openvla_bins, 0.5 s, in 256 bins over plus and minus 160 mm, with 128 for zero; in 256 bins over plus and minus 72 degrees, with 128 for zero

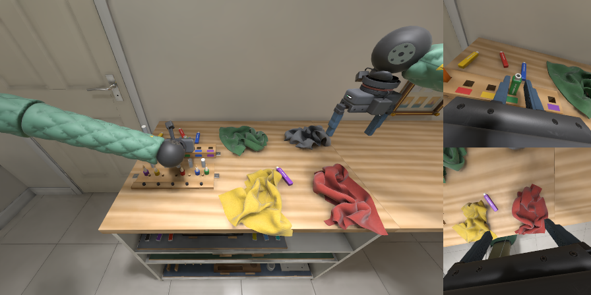R 383 -49 483, 0 77 64, 100 -2 2, 110. L -163 -33 718, 0 -26 97, 100 -1 0, 30. Base. Camera 532, 0 -77 -64

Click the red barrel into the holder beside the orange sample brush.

128 128 127 128 128 128 255 122 92 111 106 122 122 76 128 128 128
